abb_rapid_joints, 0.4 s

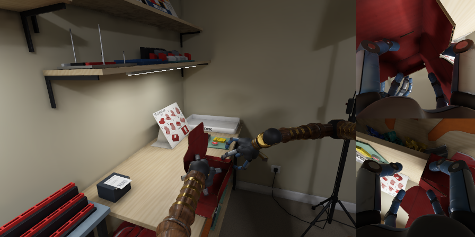R joints 78 75 -99 136 26 -77 -2, 674 -358 892, 76 -13 -64, 33 92 20, 98, tips 0 -57 179, 59 0 179, 1 60 179, -58 0 179. L joints 35 71 -93 106 58 -38 -60, 733 -132 869, 39 -72 -57, 78 59 -21, 115, tips 0 68 179, 66 0 179, 0 -67 179, -68 0 179. Torso joints 197. Base. Camera 271 629 1439, 60 -75 -29, -79 -61 -4
T_ROB_R: MoveAbsJ [77.6,75.5,-99.2,136.1,25.9,-76.8,-2.2], vmax, fine, tool0;
T_ROB_R: g_MoveTo 97.9;
T_ROB_R: Set_thumb [0.0,-57.4,179.0];
T_ROB_R: Set_index [59.1,-0.4,179.0];
T_ROB_R: Set_middle [0.9,60.1,179.1];
T_ROB_R: Set_ring [-58.1,0.2,179.3];
T_ROB_L: MoveAbsJ [35.1,71.3,-93.0,106.0,58.3,-38.4,-59.5], vmax, fine, tool0;
T_ROB_L: g_MoveTo 115.4;
T_ROB_L: Set_thumb [0.0,67.9,178.9];
T_ROB_L: Set_index [65.9,-0.2,178.5];
T_ROB_L: Set_middle [-0.4,-67.1,178.8];
T_ROB_L: Set_ring [-67.6,0.4,178.8];
Set_torso [196.8];
Set_base [0.0,0.0,0.0];

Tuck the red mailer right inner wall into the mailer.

T_ROB_R: MoveAbsJ [73.4,78.0,-99.7,134.0,28.4,-80.5,-5.1], vmax, fine, tool0;
T_ROB_R: g_MoveTo 99.1;
T_ROB_R: Set_thumb [0.0,-57.7,178.6];
T_ROB_R: Set_index [54.2,2.6,179.0];
T_ROB_R: Set_middle [3.9,61.1,179.1];
T_ROB_R: Set_ring [-58.2,0.7,179.2];
T_ROB_L: MoveAbsJ [35.4,69.4,-93.9,105.5,56.0,-36.9,-59.8], vmax, fine, tool0;
T_ROB_L: g_MoveTo 113.3;
T_ROB_L: Set_thumb [0.0,64.7,178.5];
T_ROB_L: Set_index [113.9,6.8,171.5];
T_ROB_L: Set_middle [-0.3,-67.4,178.8];
T_ROB_L: Set_ring [-67.9,-0.3,178.8];
Set_torso [195.6];
